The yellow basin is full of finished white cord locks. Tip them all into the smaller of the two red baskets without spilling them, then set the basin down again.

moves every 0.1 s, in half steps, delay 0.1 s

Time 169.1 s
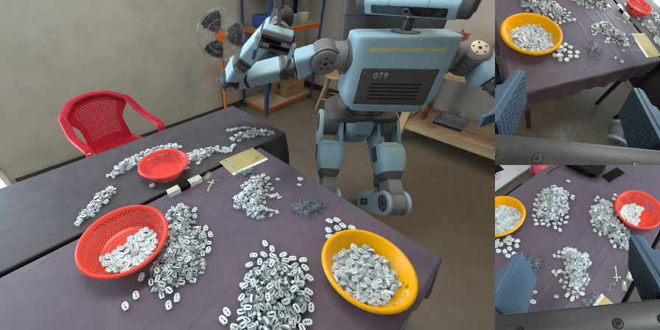C538 R516549442477546414404477513094e477595536 L661582390408535482477490597094e779615441

hold
R500494500 L500494500
R500480500e500480500 L500480500e500482500
R500464500e500464500 L500464500e500464500
R500456500e500456500 L500456500e500456500
R500456500e500456500 L500458500e500458500
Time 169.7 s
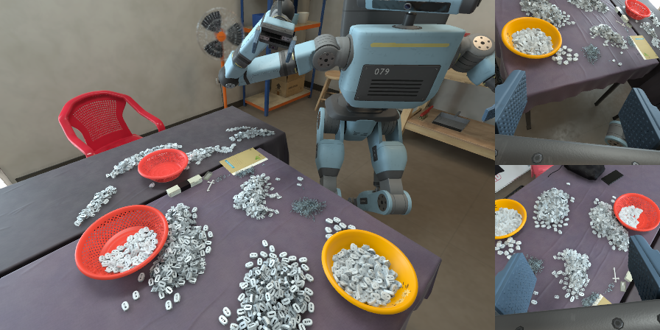C538 R516543442477546414404477513094e477591536 L661576390408535482477490597094e779611441

R500462500e501462501 L500462500e501460501
R500478500e503478503 L500476500e503472503
hold
hold
hold
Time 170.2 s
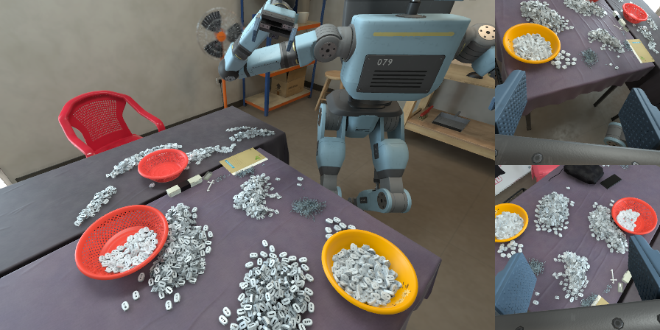C538 R516537442477546414404477513094e477583536 L661569390408535482477490597094e779602441

hold
hold
hold
R496502496501498501500
R491510490503496503500
R484518482507492505500e505518493
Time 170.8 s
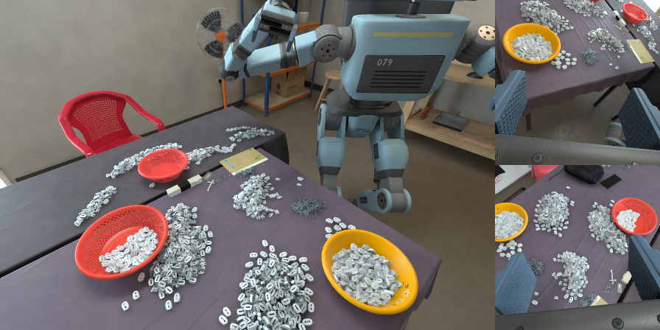C538 R516537442477547414404476512094e477583536 L661569390408535482477490597094e779602441

R479528473508488506500e508530491
R475538463509486510500e509534489
R473550457512482513500e512538487
R473560449512478513500e515544484
R475572439512474516500e518552478
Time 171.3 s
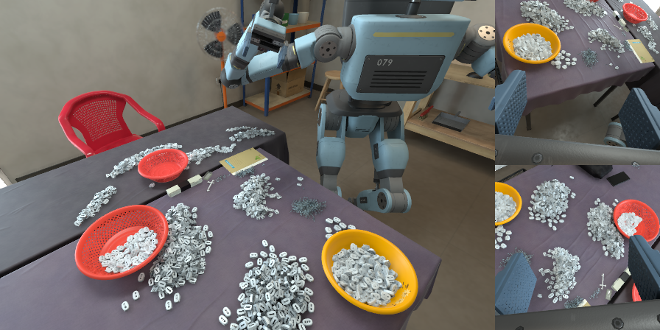C538 R510546434483552416405468499094e479591534 L661569390408535482477490597094e779602441

R480584432513468518500e523554472
R489596424513464521500e525556465
R502606418513460523500e528558459
R518614415510456526500e531558454
R533618411508454527500e534556448
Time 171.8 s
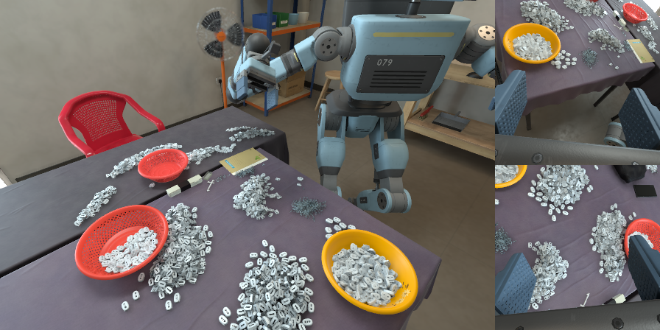C538 R507573412501561421421452462094e485605525 L661569390408535482477490597094e779602441

R549622411507450529500e536554444
R563620411504448529500e539548441 L500500500
R578618417501446531500e540544440
R589610423498446531500e540536440
R597604429498446531500e539530438
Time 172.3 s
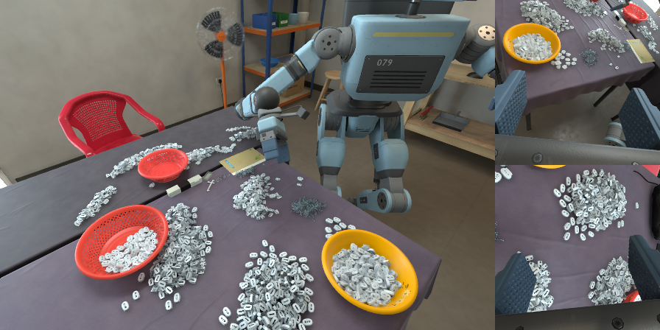C538 R523606388519568429465437431094e495619510 L661569390408535482477490597094e779603441

R600592438495448531500e537524440
R598582447493452528500e537520445
R590572457493456525500e534516451
R581560465494460524500
R570548473495466521500
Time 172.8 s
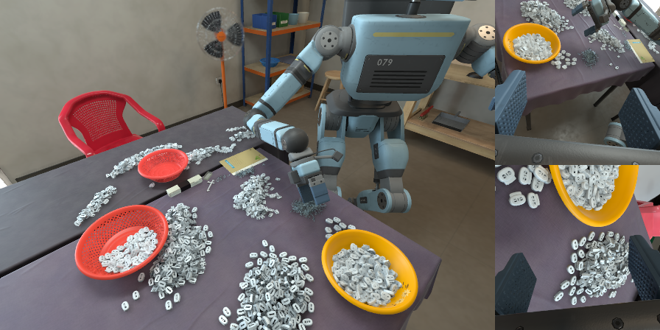C538 R549630372531572438516431429094e506626494 L661569390408535482477490597094e779602441

R555536480495474515500
R540526488497482511500
R523514493497490505500
R510506499499494501500
R501502501500498500500
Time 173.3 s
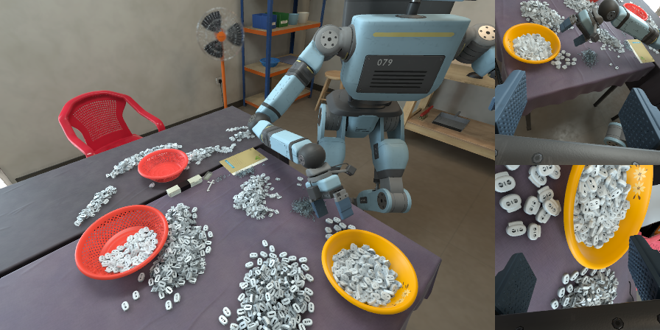C538 R561637368534573441536432437094e511627487 L661569390408535482477490597094e779602441

hold
hold
R497506494500500500460
R496514487500500500460
R497524481500502500460
R499530474500502500460
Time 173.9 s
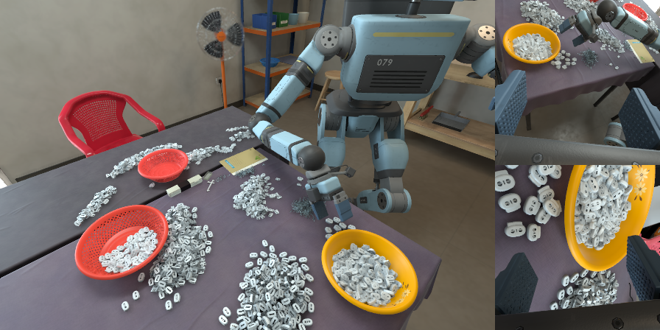C538 R561639367535573441537432437080e511627486 L661569390408535482477490597094e779603441

R505538469500500500470
R512542465
R515540468
R516534473
R513526478
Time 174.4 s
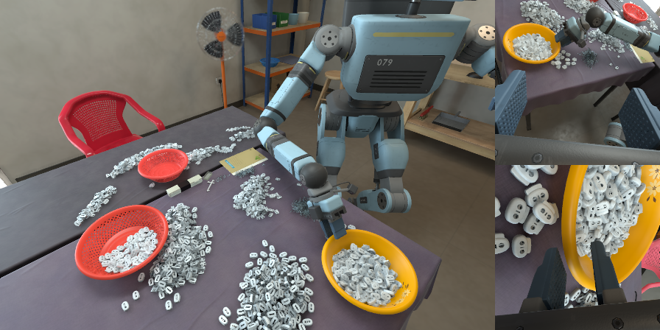C538 R562648359535573441537432437028e517629481 L661569390408535482477490597094e779602441

R508518485
R502510493
hold
hold
R501500501500500500472
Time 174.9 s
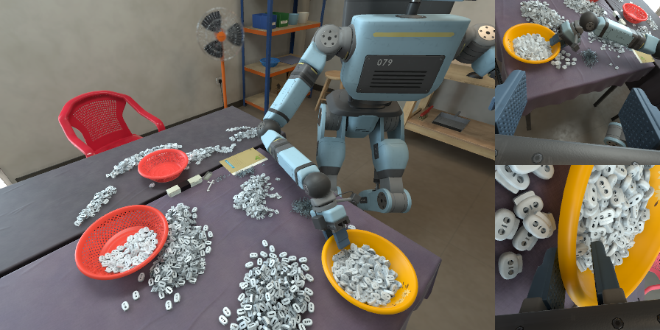C538 R564653355534573441537432437028e520630478 L661569390408535482477490597094e779602441

hold
R500500500
hold
hold
hold
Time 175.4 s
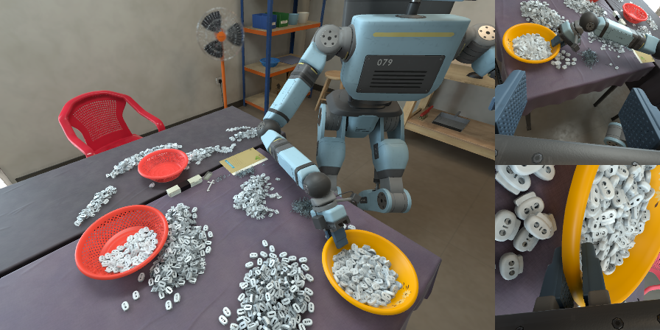C538 R565654355534573441537432437012e520630478 L661569390408535482477490597094e779603441

hold
R500486500
R500472500
R501454499
R499440501495500497500e493492498
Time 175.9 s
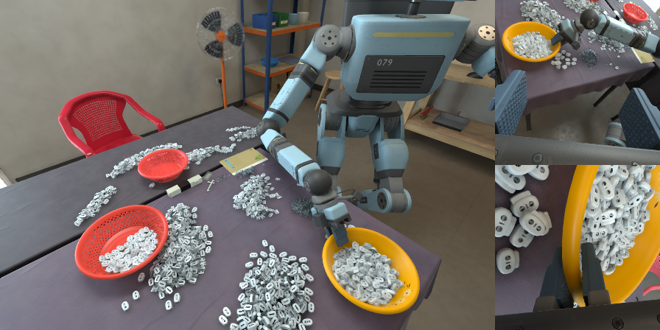C538 R565650355534574442537433436012e519629477 L661569390408535482477490597094e779603441

R491424505495504497500e487490501
R479420513495508497500e478486506
R457428527495514497500e466486525
R434444543495524497500e456490547
R418468555496530498500e453494564
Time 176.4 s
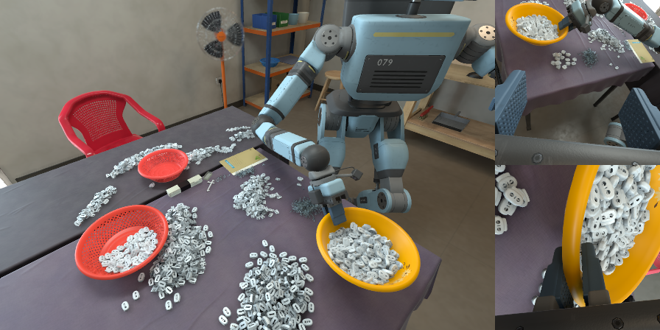C538 R559633358531572438532431436012e514626479 L661569390408535482477490597094e779602441

R412484560499532499500e455494573
R411494563500532500500e458492576
R411496563497532500500e460490578
R413498564497532500500e464488580
R413496567499534499500e467486577
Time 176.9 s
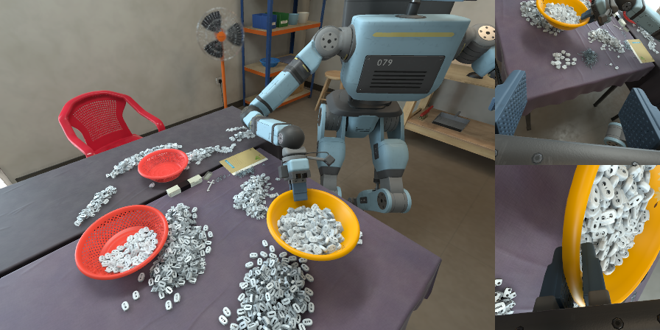C538 R533628376509571430509430429012e502623498 L661569390408535482477490597094e779603441

R414496569499534499500e470484578
R414496569499534501500e476484578
R414496569499536501500
R414498572497536500500
R417498572499534501500
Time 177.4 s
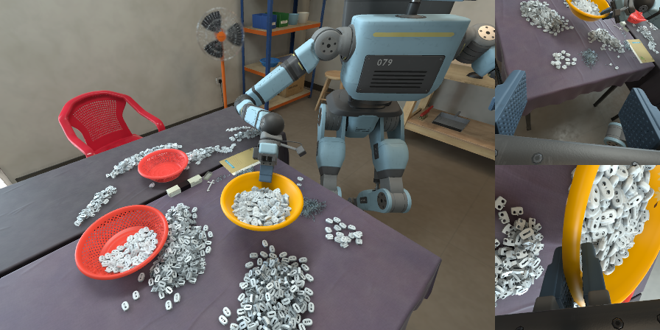C538 R512627394487572431486430430012e495619519 L661569390408535482477490597094e779602441

R419496572500534500500e499494568
R425494569497534494500e509504561
R433494566496532490500e514510557
R440492556495528483500
R451492547493524477500
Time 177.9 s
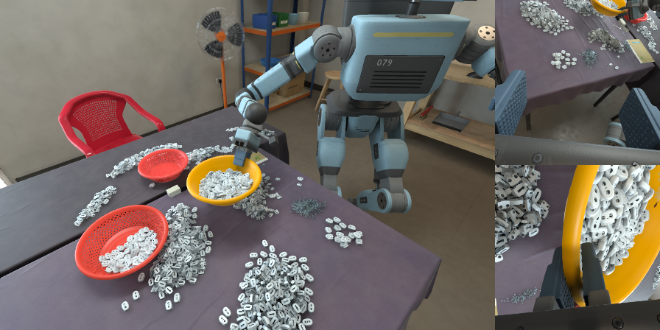C538 R490625414469573439458432440012e494618537 L661569390408535482477490597094e779603441

R458492543492522473500
R461490540489520472500
R461488537487520474500
R462488539487520474500
R461488537487520477500
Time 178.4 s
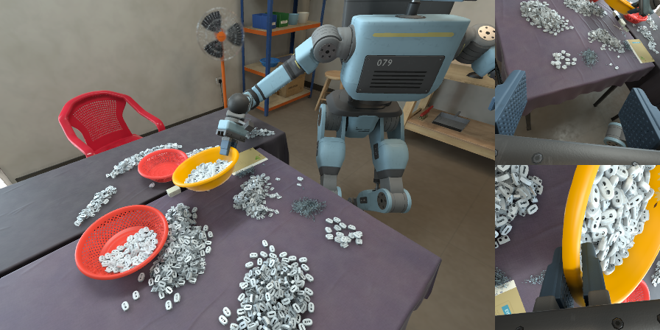C538 R478623425477576439430443456012e500623546 L661569390408535482477490597094e779603441

R461490537487520479500
R464492538488520484500
R467494535491518490500
R473494527495514494500
R479496519496510498500
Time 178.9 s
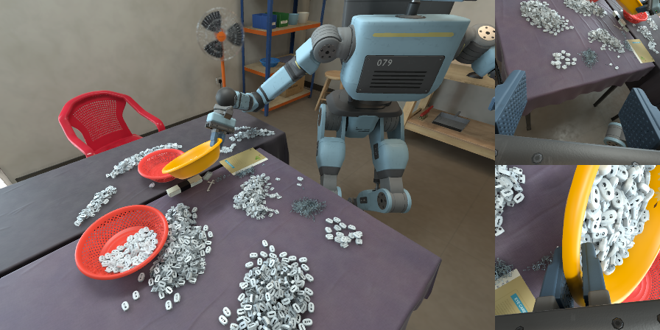C538 R468621435478574436415454475012e507629551 L661569390408535482477490597094e779603441

R488498511497506500500
hold
R500496500497500503500
R503496500e509506498
Re506504497
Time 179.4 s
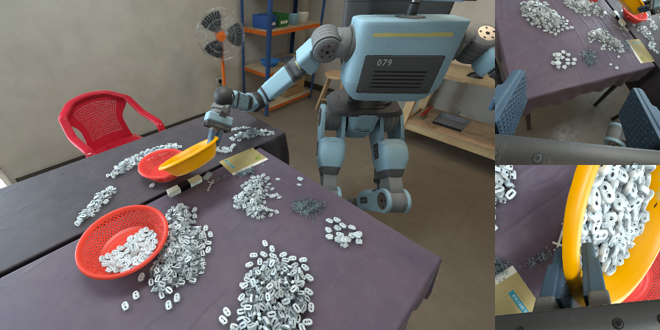C538 R466621437477573436414454479012e508629552 L661569390408535482477490597094e779603441

R500496500498500504500
hold
hold
hold
hold
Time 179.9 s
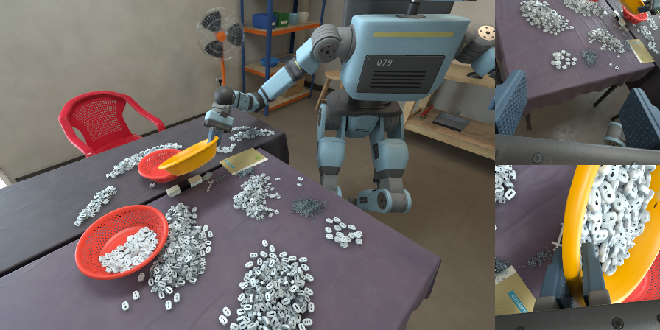C538 R466621437476573436414453479012e509630552 L661569390408535482477490597094e779603441

hold
R490494509492498494500
R478490520487494485500
R469488531485492481500
R461488537484492479500e510506505
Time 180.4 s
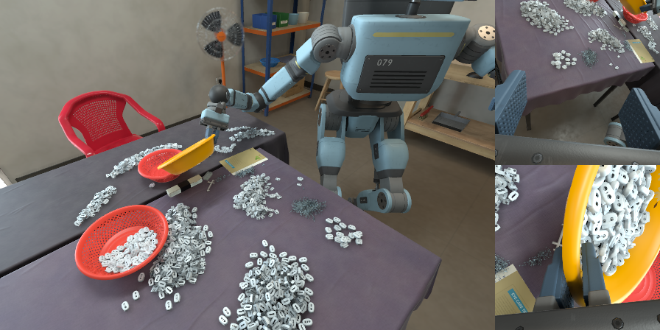C538 R463620440485571431411460478012e510630553 L661569390408535482477490597094e779603441

R459490542484490476500e508508500
R459492542484490476500e503504497
R461492540486490478500e500500494
R464494535487492479500e498500491
R466496528487496479500e495500488
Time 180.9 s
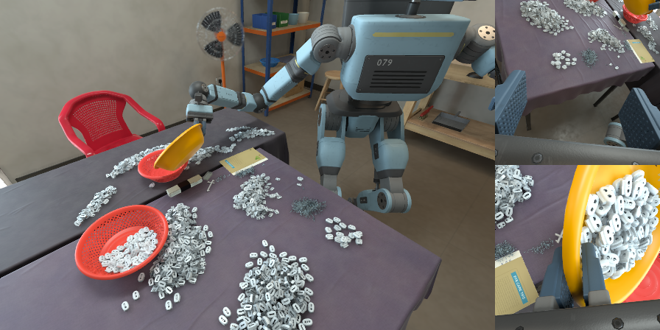C538 R453618450507563423407477473012e511631553 L661569390408535482477490597094e779603441

R466496522487498479500e495500486
R469494517487500479500e495500483
R474496513488502481500e495502483
R475496514488502481500
R477494513487500482500
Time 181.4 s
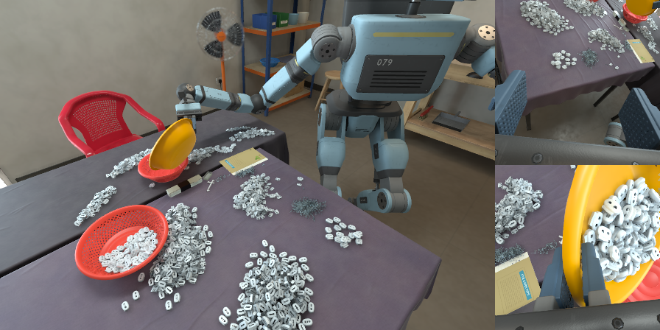C538 R444617456521552417404494472012e510631549 L661569390408535482477490597094e779602441

R478494512488500484500
R480494510489500485500
R482494510489500485500
R482494510489500485500
R481494509491500484500
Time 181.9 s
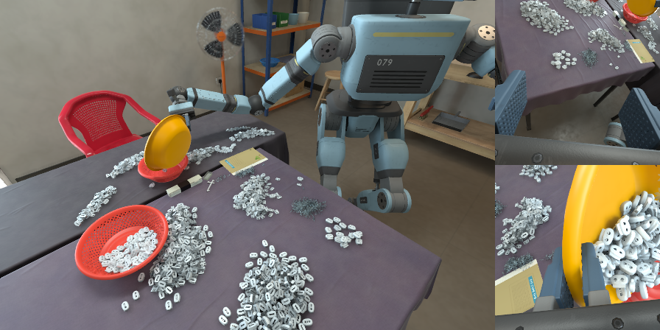C538 R438616460530538412405510472012e508631546 L661569390408535482477490597094e779602441

R481492509491500487500
R481492509491500487500
R482494510489500485500
R482496510491502484500
R481494509491502484500
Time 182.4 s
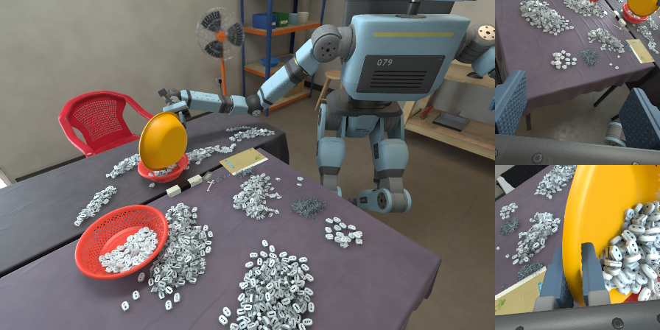C538 R433615462535526410407522470012e506629542 L661569390408535482477490597094e779602441

R481492509489500485500
R482494510489500485500
R481496512491500484500
R480496510491500484500
R478494509491500484500
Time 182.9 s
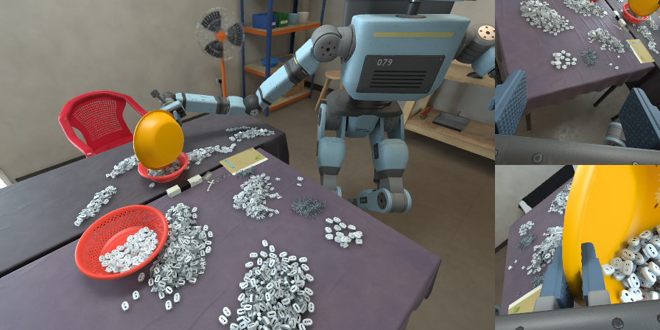C538 R427614465538513408411534468012e503628539 L661569390408535482477490597094e779602441

R478492512490500482500e488492478
R477492513490500480500e488492478
R475494511490500480500
R474492513488500478500
R474490513487500477500
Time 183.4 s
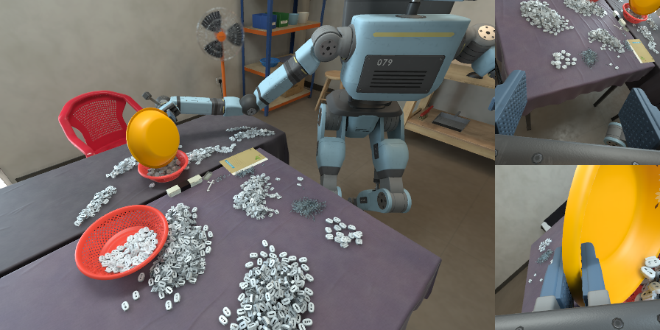C538 R421612468539497408419546464012e500625534 L661569390408535482477490597094e779603441

R475492514487500477500
R475494514487500477500
R477496510490500480500
R481498509491500484500
R490500507493500490500
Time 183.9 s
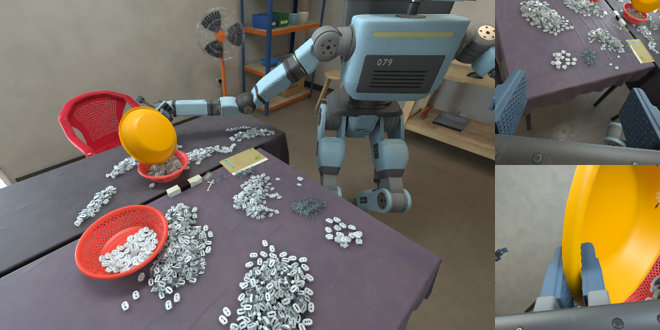C538 R414611472536479409430558458011e496621530 L661569390408535482477490597094e779602441

R494500503497500494500
hold
R500498500499500499500
hold
R500500500
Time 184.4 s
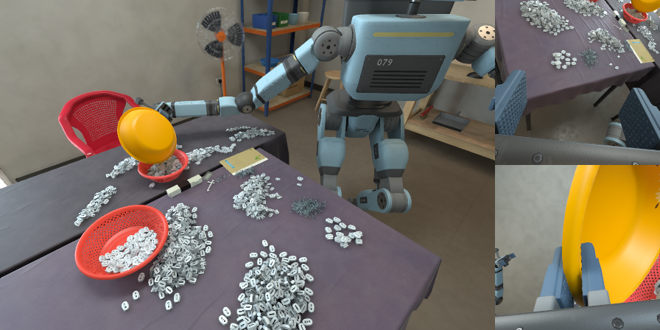C538 R413611472535475410433560457011e495620529 L661569390408535482477490597094e779602441

hold
hold
R509494489503498506500
R520490474506494513500
R533486459509490519500
R544482450510488523500
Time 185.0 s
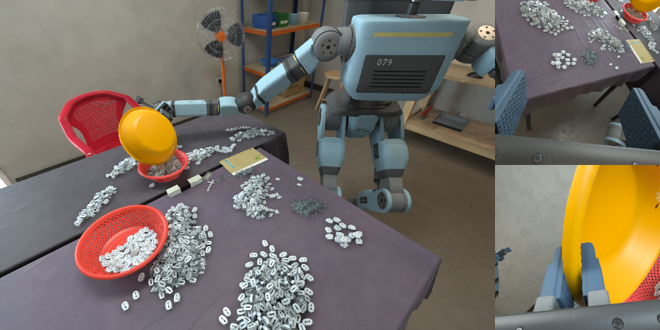C538 R416609468540481410430558457011e496621529 L661569390408535482477490597094e779602441

R551482443511486528500e506510489
R556482439511484530500
R559482437511484530500
R562484437510484532500
R563486438507482532500
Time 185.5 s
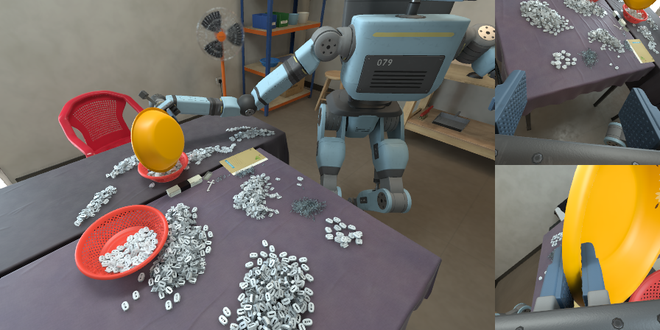C538 R431604452554504416423542452011e497622527 L661569390408535482477490597094e779603441

R561490440507482532500
R561492440507484532500
R563496441505484533500e499500487
R564500443504482534500e499500484
R563504444502482533500e498498486
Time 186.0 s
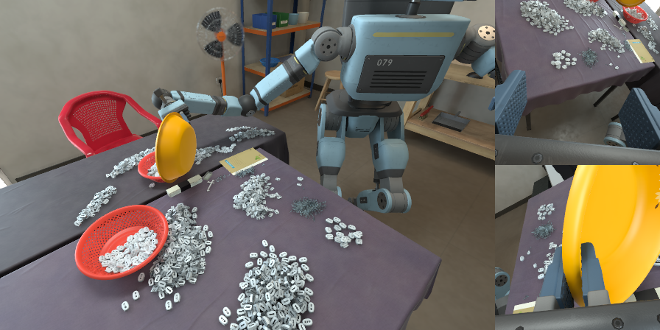C538 R448602435562527427422521441011e496622525 L661569390408535482477490597094e779603441

R563508444501484531500e499498487
R564510446501484531500e499498487
R565512447500484533500e498498486
R565516447500484533500e499498484
R567520446497484532500e501500483
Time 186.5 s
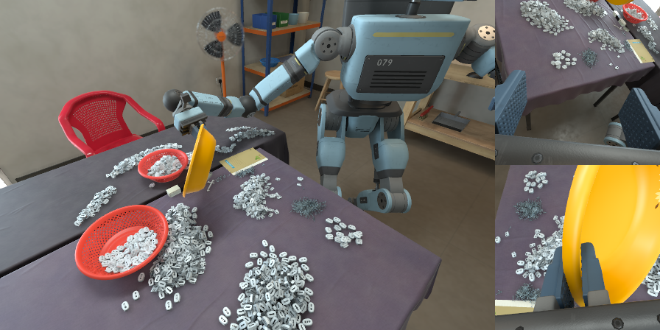C538 R466605420562548437429499429011e496621521 L661569390408535482477490597094e779603441

R567520446497482532500e500498482
R567522449497482532500e500500479
R567520449494482532500e503500479
R569520449493482531500e506502476
R569520449493484531500
